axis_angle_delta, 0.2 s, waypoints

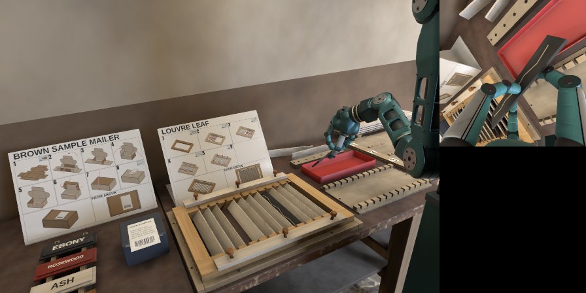R 402 20 948, 36 20 -91, -76 -50 -41, 51, tips 0 7 142, 41 24 152, -41 24 151. Base. Camera -435 578 1369, 91 -15 -38, -19 -98 -8

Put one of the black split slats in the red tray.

position: 3.7 -4.5 -1.4; rotation: 0.14 -0.35 -0.93 10.7; gripper: 5.3; thumb: 0.0 0.8 -0.6; index: -0.2 -0.1 0.0; middle: 0.3 -0.1 0.0
base: 0.0 0.0 0.0
